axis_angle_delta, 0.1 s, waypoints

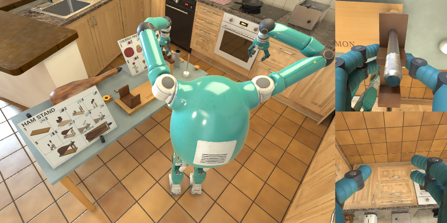R 354 -342 1178, 30 -28 -91, 72 70 2, 52, tips 0 -35 145, 12 34 146, -12 34 146. L 576 221 1035, -2 1 -100, 68 -73 -2, 24, tips 0 21 145, 12 -20 146, -12 -20 146. Base. Camera -640 268 1788, 66 -6 -75, -3 -100 5

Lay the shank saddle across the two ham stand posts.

right position: 0.0 0.0 0.0; rotation: -0.78 0.45 0.44 0.6; gripper: 5.1; thumb: 0.0 0.0 0.0; index: 0.0 0.0 0.0; middle: 0.0 0.0 0.0
left position: 0.0 0.0 -0.8; gripper: 1.0; thumb: 0.0 -2.2 -0.9; index: 0.0 1.9 -0.7; middle: 0.0 1.9 -0.7
base: 0.0 0.0 0.0
